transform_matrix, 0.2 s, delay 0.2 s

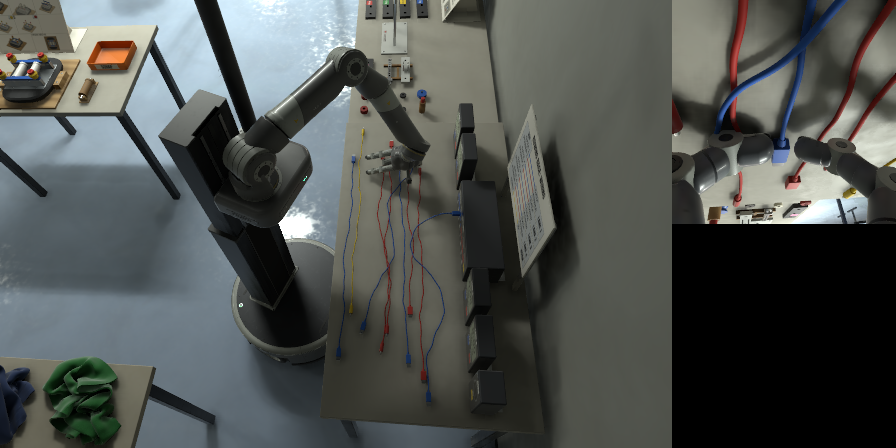R 319 503 8, -32 32 -89, -86 -50 12, 16, tips 0 -21 158, 30 125 157, 0 19 160, -30 125 157. Base. Camera 731 -588 1507, -30 42 -86, 89 45 -8
matrix: 0.406 -0.856 -0.319 0.319 -0.802 -0.501 0.324 0.503 -0.437 0.125 -0.891 0.008; gripper: 0.016; thumb: 0.000 -0.021 0.158; index: 0.030 0.125 0.157; middle: 0.000 0.019 0.160; ring: -0.030 0.125 0.157
base: 0.000 0.000 0.000

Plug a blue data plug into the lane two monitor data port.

matrix: 0.403 -0.857 -0.322 0.318 -0.804 -0.500 0.322 0.502 -0.437 0.129 -0.890 0.007; gripper: 0.005; thumb: 0.000 -0.017 0.158; index: 0.030 0.125 0.156; middle: 0.000 0.011 0.160; ring: -0.030 0.125 0.156
